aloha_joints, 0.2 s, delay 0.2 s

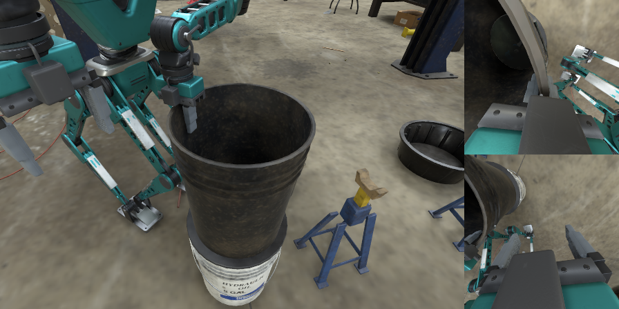R joints 77 71 -69 101 -93 100 -151, 430 -385 820, 0 0 -100, 0 -100 0, 94. L joints 72 -7 -92 77 70 -87 2, 388 -123 677, 4 0 -100, -99 -11 -4, 16. Torso joints 32. Camera 758 -484 1036, -41 62 -67, 83 55 1
[1.264, -0.130, -1.603, 1.340, 1.228, -1.510, 0.027, 0.17, 1.342, 1.237, -1.198, 1.755, -1.616, 1.737, -2.642, 1.00, 0.032]

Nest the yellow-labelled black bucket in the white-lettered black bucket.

[1.309, -0.125, -1.593, 1.411, 1.201, -1.550, 0.094, 0.00, 1.342, 1.239, -1.198, 1.758, -1.616, 1.736, -2.640, 1.00, 0.032]
